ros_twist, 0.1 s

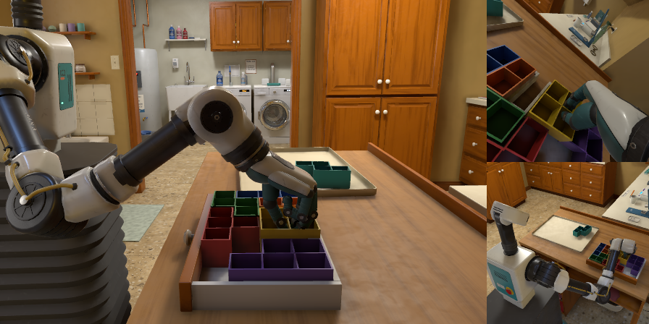R 570 -413 57, 4 4 -100, 100 2 4, 0, tips 15 40 124, 20 51 125, 7 50 124, -10 41 58, -20 38 54. Base. Camera 469 -975 314, 5 97 -25, 100 -5 -1

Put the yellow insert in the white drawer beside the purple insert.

twist: {linear: {x: 0.001, y: 0.000, z: -0.026}, angular: {x: 0.00, y: 0.00, z: 0.00}}
gripper: {position: 0.000}
thumb: {thumb_x: 0.000, thumb_y: 0.000, thumb_z: 0.000}
index: {index_x: 0.000, index_y: 0.000, index_z: 0.000}
middle: {middle_x: 0.000, middle_y: 0.000, middle_z: 0.000}
ring: {ring_x: 0.000, ring_y: 0.000, ring_z: 0.000}
little: {little_x: 0.000, little_y: 0.000, little_z: 0.000}
cmd_vel: {linear: {x: 0.000, y: 0.000}, angular: {z: 0.00}}
